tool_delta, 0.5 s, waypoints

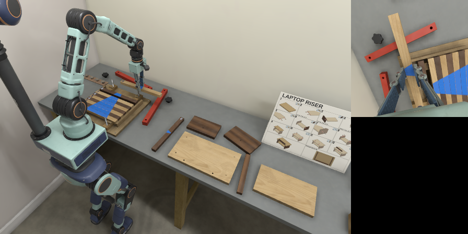R -207 840 1171, 1 100 -1, -48 0 -88, 25. Base. Camera 991, 1 68 73, 100 -2 0

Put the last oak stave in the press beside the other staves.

R500500500500500500490 B490580500
